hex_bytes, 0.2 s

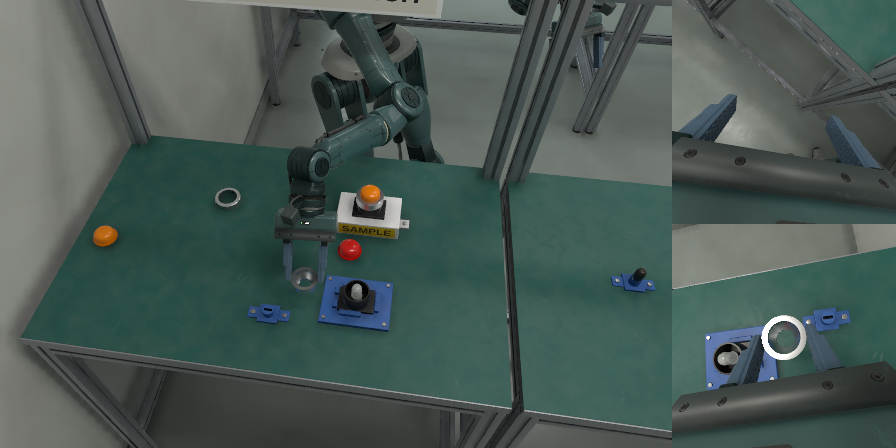R -66 842 562, -6 81 -59, -100 -1 8, 51. L 596 794 1142, 18 85 -49, -94 0 -35, 110. Base. Camera 943, -1 78 63, 100 1 0

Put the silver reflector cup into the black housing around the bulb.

7885E979F87380B75F904800800800800800800000800800800
